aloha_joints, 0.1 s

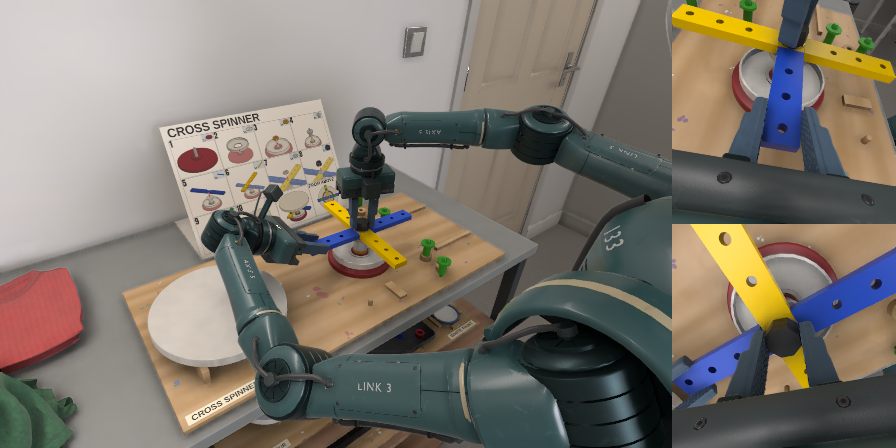R joints 99 -6 -105 43 -73 86 67, 571 30 112, 1 0 -100, -33 -94 0, 29. L joints 55 28 -33 58 -74 89 -77, 574 143 95, -4 -90 -44, -100 4 1, 30. Torso joints 336. Base. Camera 2 531 588, 67 -51 -54, -59 -81 3
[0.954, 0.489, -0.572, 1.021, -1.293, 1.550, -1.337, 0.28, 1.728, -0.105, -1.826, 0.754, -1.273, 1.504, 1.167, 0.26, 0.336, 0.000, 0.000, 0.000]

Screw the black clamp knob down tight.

[0.954, 0.488, -0.572, 1.018, -1.292, 1.550, -1.337, 0.23, 1.726, -0.104, -1.832, 0.756, -1.263, 1.494, 1.339, 0.00, 0.336, 0.000, 0.000, 0.000]
